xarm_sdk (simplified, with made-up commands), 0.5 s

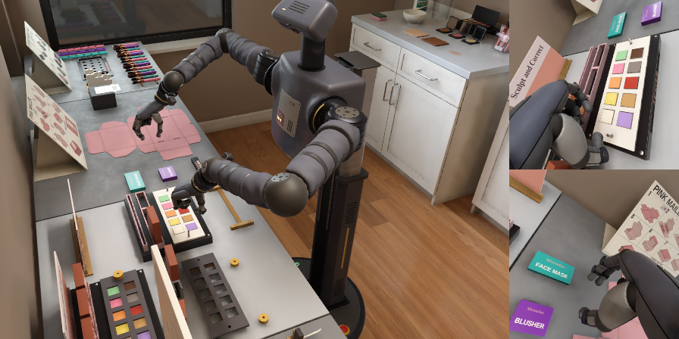R 471 -399 163, 0 0 -100, 98 -18 0, 42, tips 15 18 124, 23 75 126, 6 75 126, -10 41 66, -21 39 59. L 456 35 126, 0 -1 -100, -64 77 0, 20, tips 17 -22 106, 17 -72 107, 6 -43 74, -10 -41 64, -22 -40 58. Base. Camera 726 1104 1019, -34 -75 -56, -91 41 1
right.set_servo_cartesian([470.9, -399.0, 162.9, -180.0, -0.3, 79.8])
right.set_gripper_position(373)
right.move_thumb(14.5, 17.9, 124.2)
right.move_index(23.4, 75.0, 125.7)
right.move_middle(6.3, 75.1, 125.7)
right.move_ring(-9.7, 40.5, 65.8)
right.move_little(-21.5, 39.0, 59.4)
left.set_servo_cartesian([455.6, 35.3, 126.4, -179.8, -0.4, -140.5])
left.set_gripper_position(177)
left.move_thumb(16.5, -22.5, 106.4)
left.move_index(17.1, -71.6, 107.3)
left.move_middle(6.4, -43.3, 73.6)
left.move_ring(-10.3, -40.9, 64.2)
left.move_little(-21.6, -40.2, 58.4)
base.move(0.0, 0.0, 0.0)

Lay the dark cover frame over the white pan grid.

right.set_servo_cartesian([470.9, -399.5, 162.6, -180.0, -0.2, 79.8])
right.move_thumb(14.6, 17.7, 124.2)
right.move_index(23.4, 75.5, 125.6)
right.move_ring(-9.7, 40.6, 65.9)
right.move_little(-21.3, 38.9, 59.4)
left.set_servo_cartesian([460.7, 98.7, 151.5, -180.0, -0.3, -120.5])
left.set_gripper_position(187)
left.move_thumb(16.6, -21.4, 106.4)
left.move_index(17.1, -71.8, 107.3)
left.move_middle(6.5, -43.2, 74.4)
left.move_ring(-10.3, -39.9, 66.0)
left.move_little(-21.3, -39.6, 59.0)
